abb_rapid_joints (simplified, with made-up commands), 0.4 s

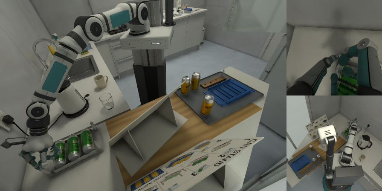R joints 20 80 44 25 21 145, 880 -258 102, 60 -6 -80, -79 7 -60, 20, tips 0 -1 147, 26 -8 109, 16 22 109, -15 21 108, -26 -8 109. Torso joints 871. Camera 942 301 637, -69 -28 -67, -26 96 -13
MoveAbsJ [20.1,80.4,43.8,24.8,21.3,144.8], v10, fine, tool0;
g_MoveTo 20.4;
Set_thumb [0.0,-1.0,147.0];
Set_index [25.9,-8.4,108.7];
Set_middle [16.2,21.9,108.7];
Set_ring [-15.5,21.4,108.3];
Set_little [-25.6,-8.1,108.7];
Set_torso [871.1];

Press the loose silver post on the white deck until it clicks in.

MoveAbsJ [20.1,81.6,42.9,24.8,21.6,144.8], v30, fine, tool0;
g_MoveTo 20.3;
Set_thumb [0.0,0.3,146.4];
Set_index [25.6,-8.4,108.7];
Set_middle [16.2,21.9,109.0];
Set_ring [-15.8,21.6,108.9];
Set_little [-26.0,-8.1,108.8];
